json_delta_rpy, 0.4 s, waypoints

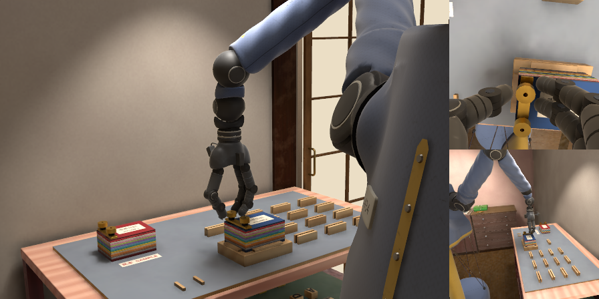R 272 -735 132, 1 0 -100, -85 -53 -1, 28, tips 0 -26 176, 15 24 178, -15 25 178. Base. Camera 381 585 552, -7 -98 -20, -100 8 -2

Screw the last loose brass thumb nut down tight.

{"arm": {"position": {"x": -1.6, "y": 1.0, "z": -0.7}, "rotation": {"roll": -0.1, "pitch": 0.2, "yaw": 45.0}, "grip": 0.12, "thumb": {"thumb_x": 0.0, "thumb_y": 4.0, "thumb_z": 1.0}, "index": {"index_x": 0.0, "index_y": -5.0, "index_z": 0.0}, "middle": {"middle_x": 0.0, "middle_y": -6.0, "middle_z": 0.0}}}
